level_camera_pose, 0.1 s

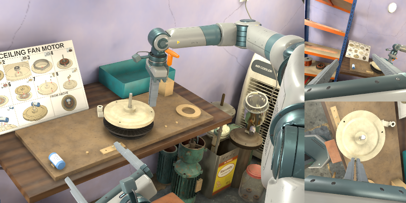R 78 780 1403, 0 100 0, -26 0 97, 8. L -73 612 774, -54 8 84, 74 -43 51, 128. Base. Camera 920, 5 48 87, 100 -10 0
R519695601500600500474500597008 L482653444446508584574457551128 B500500500

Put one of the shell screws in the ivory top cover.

R520698601500600500474500597000 L481653444446508584574457551128
